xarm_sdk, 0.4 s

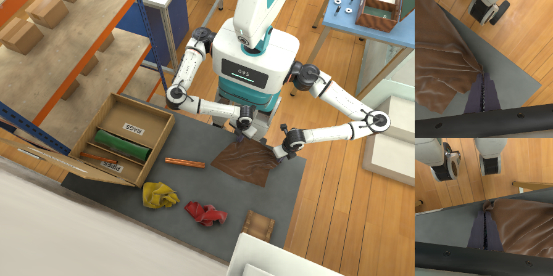R 275 75 815, 0 0 -100, 27 96 0, 3. L 296 296 831, 0 0 -100, -76 66 0, 3. Base. Camera 798 171 1983, -36 -20 -91, -44 90 -2
right.set_servo_cartesian([274.5, 74.6, 814.7, -179.9, -0.1, 164.2])
right.set_gripper_position(18)
left.set_servo_cartesian([295.6, 296.4, 830.5, 179.8, -0.1, -130.9])
left.set_gripper_position(22)
base.move(0.0, 0.0, 0.0)

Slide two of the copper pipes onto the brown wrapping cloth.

right.set_servo_cartesian([302.4, 58.6, 864.3, -180.2, 0.2, 172.4])
right.set_gripper_position(0)
left.set_servo_cartesian([310.6, 284.6, 866.7, 180.3, 0.2, -126.2])
left.set_gripper_position(25)
